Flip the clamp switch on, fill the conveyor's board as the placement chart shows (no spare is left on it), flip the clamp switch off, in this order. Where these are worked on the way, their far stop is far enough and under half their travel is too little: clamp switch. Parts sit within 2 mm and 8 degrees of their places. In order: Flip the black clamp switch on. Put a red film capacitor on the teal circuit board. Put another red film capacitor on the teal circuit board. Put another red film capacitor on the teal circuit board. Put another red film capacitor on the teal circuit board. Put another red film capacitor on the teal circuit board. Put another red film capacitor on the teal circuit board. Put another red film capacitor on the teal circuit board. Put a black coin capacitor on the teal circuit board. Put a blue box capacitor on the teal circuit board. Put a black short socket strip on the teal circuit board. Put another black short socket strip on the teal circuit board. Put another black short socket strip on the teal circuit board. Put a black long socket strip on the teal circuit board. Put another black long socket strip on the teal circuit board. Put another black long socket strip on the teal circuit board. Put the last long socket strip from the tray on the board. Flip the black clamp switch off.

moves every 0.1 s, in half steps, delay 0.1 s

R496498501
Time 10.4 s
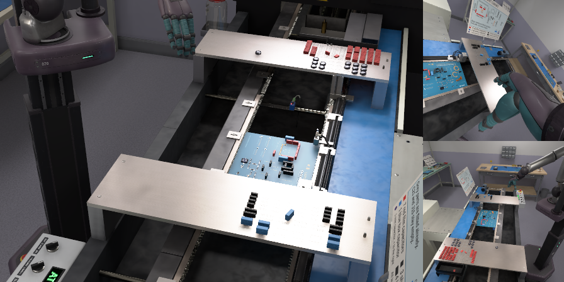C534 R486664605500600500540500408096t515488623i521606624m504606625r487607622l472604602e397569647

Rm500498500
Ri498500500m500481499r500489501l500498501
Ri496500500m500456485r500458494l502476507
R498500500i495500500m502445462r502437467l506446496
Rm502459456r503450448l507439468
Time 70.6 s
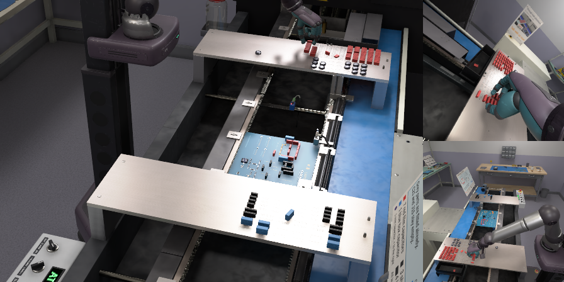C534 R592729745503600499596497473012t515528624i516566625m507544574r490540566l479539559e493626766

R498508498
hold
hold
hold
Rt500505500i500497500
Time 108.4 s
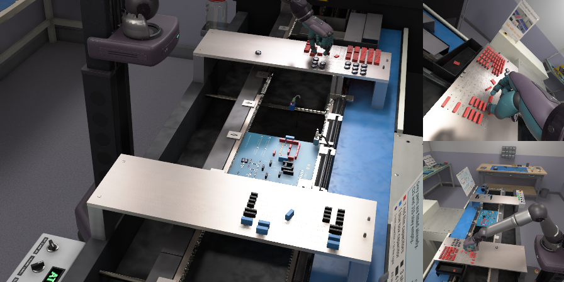C534 R600731729504600498596496471011t515529624i516565625m506544566r490541559l479541554e501629755

Rm500498504r500499505l500499504
Rm500499504
Rl501499503
R498496498m500500502r500500502l500500502
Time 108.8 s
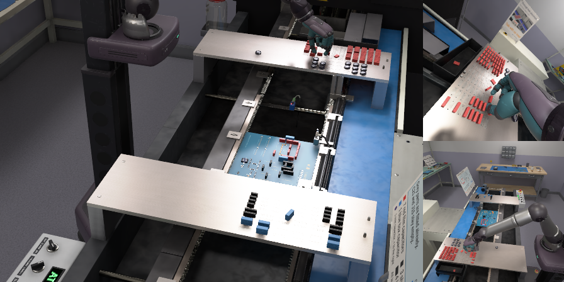C534 R600731729504600498596496471011t515528624i516566625m507542570r490540564l478540557e501629755

R498490498m500500502l500500501
R498482498m500501502l500500501
R496476499
R496472499
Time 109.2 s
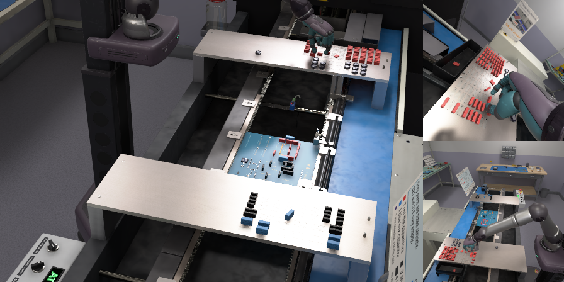C534 R600729729504600498596496471011t515528624i516566625m507542573r490540566l478539559e500629755

R498470500m500501501
R498476498500516500500
R498486498502546500500
R498494500504572499500e516562645
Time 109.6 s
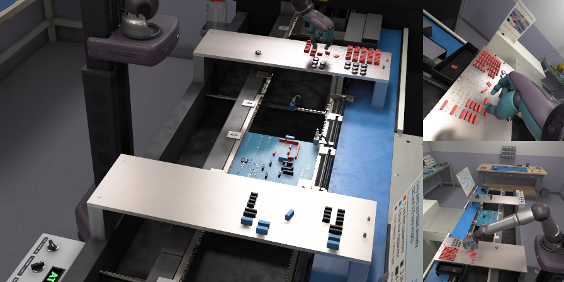C534 R600725729504600498594496466012t515528624i516566625m507543574r490540566l478539560e499627756

R498496502504596497500
R500494502504612497500
R500492502502624498500
R500494500502628498500
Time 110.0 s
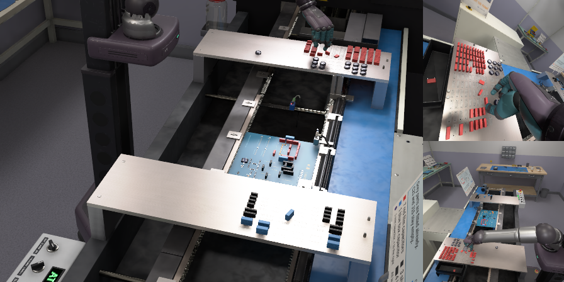C534 R600724729503600500553498415012t515528624i516566625m507543574r490540566l478539560e504646786

R498498500502630498500
R496500499504630497500
R492502499500600502500
R490504498499558508500
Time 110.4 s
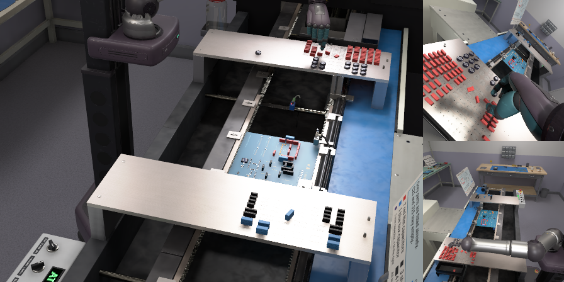C534 R600724729505600498489499401012t515528624i516566625m507543574r490540566l478539560e513661788

R490504500500522510500
R492502499
hold
hold
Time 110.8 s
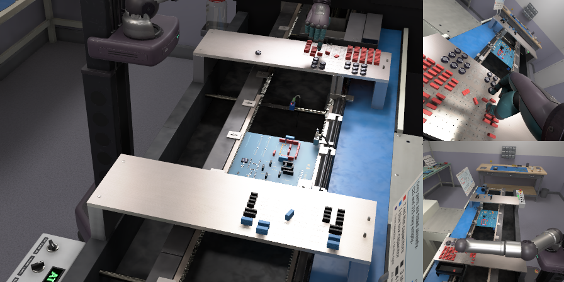C534 R599725729500600497473497404012t515528624i516566625m507543574r490540566l478539560e518667782

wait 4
R495498497
hold
hold
R498498498
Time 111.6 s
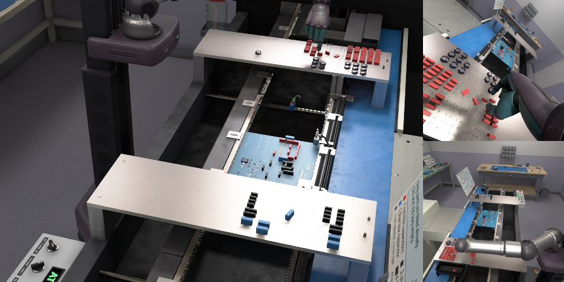C534 R599725729500600498473498404012t515528624i516566625m507543574r490540566l478539560e519667782

hold
Rt501502500i500498500
Rt501505500i500495500
Rt500505500
Rt500504500i500496500
Rt500505499i500494499l500500499
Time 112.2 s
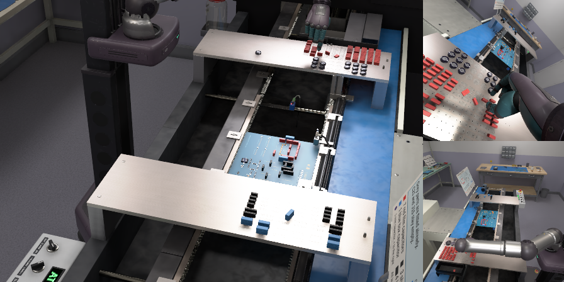C534 R599725729500600498473498404006t515532624i516562626m507543574r490540566l478539560e519667782

Rt500501500i500499500l501500500
Rt500505499i501495499
R498506498t500499500i500502500
R498516498500502500500
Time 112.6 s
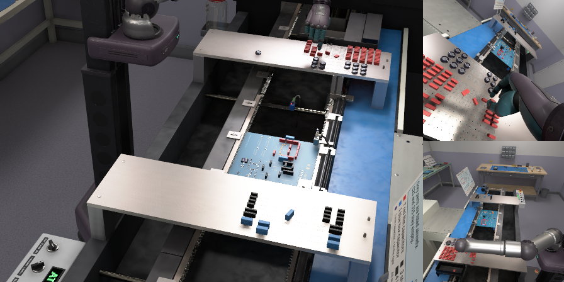C534 R599725729500600498473498404000t515536624i516557625m507544574r490540566l479539560e519667782

R498524498
R498524498t500499501
R498520498
R496516499
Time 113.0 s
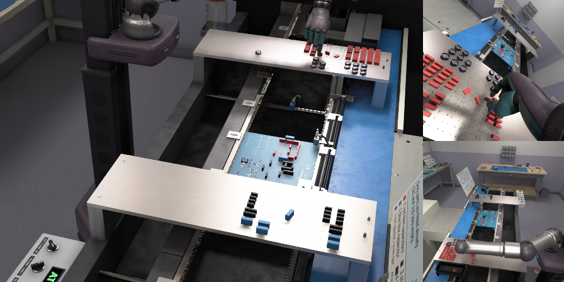C534 R599729729499600498472497404003t515534625i516560625m507544574r490540566l479539560e519669782

R498512498
hold
hold
hold
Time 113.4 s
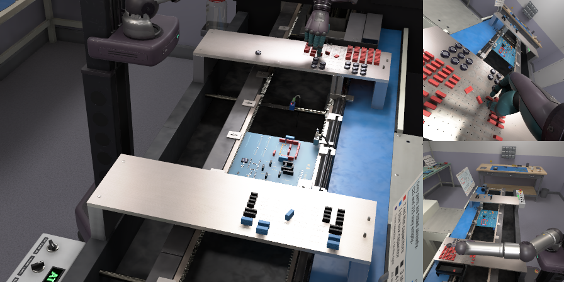C534 R599731729499600498472498404002t515534625i516560625m507544574r490540566l479539560e519670782

Rt500506500i500497501
hold
R496500499t500507499i500495500
Rt500506499i501493499
Rt501504499i501495499
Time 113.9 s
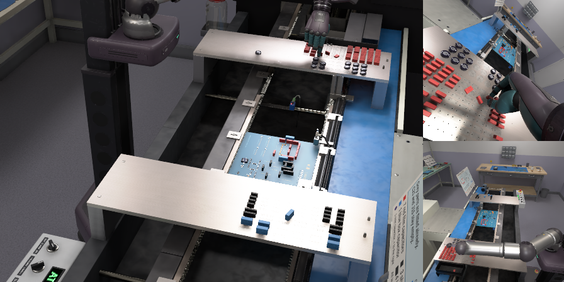C534 R599731729499600498472498404000t515539625i516557626m507544574r490540566l479539560e520670782

Rt500507498i501493498m500500497r500501498l500500498
R498496498t501507497r500500497
R498492498m500500497l500500497
R498482498t501507498m500500497r500500497
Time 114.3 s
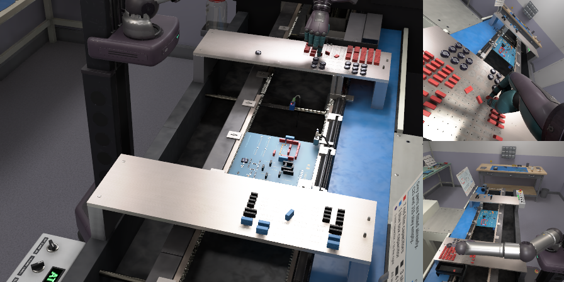C534 R599731729499600498472497404000t515539624i516556626m507544572r490540564l479539558e519670782

R495466497m500500497r500500497l500500498
R492452487
R479450455m500500497r500501498l500501498
R467458420
